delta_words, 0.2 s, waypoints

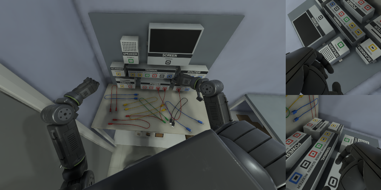R 227 408 443, 12 49 86, -99 -2 15, 31, tips 13 9 93, 13 68 92, 5 37 63, -9 34 56, -18 33 50. L -272 338 344, -42 17 89, -91 0 -42, 10, tips 14 -23 90, 14 -56 91, 6 -36 62, -8 -33 55, -18 -33 50. Base. Head -22 52. Camera 1593, 0 79 61, 100 0 0

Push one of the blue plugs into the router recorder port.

R right 36 down 42 near 20 tipnear 3 cw 17 tipleft 1 close 13t501510498i501492500m500499500r500500500l500500500 L left 1 away 1 open 1t500500500i500500500m500500500r500500500l501500499 B500500500
